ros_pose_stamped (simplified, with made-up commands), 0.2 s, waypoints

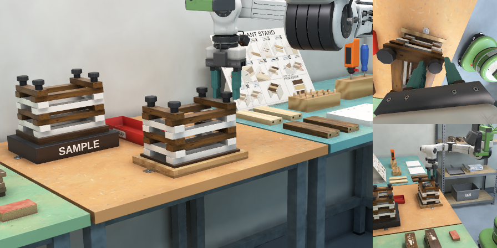R 730 -61 975, 0 0 -100, -85 -53 0, 44. Base. Camera -577 856 1280, 83 -50 -23, -52 -85 -3
pose: {position: {x: 0.7299, y: -0.0607, z: 0.9750}, orientation: {x: -0.874, y: 0.486, z: 0.001, w: 0.001}}
gripper: {position: 0.0440}
base: {forward: 0.0000, left: 0.0000, turn_left: 0.000}

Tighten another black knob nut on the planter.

pose: {position: {x: 0.7299, y: -0.0606, z: 0.9748}, orientation: {x: -0.873, y: 0.488, z: 0.001, w: 0.000}}
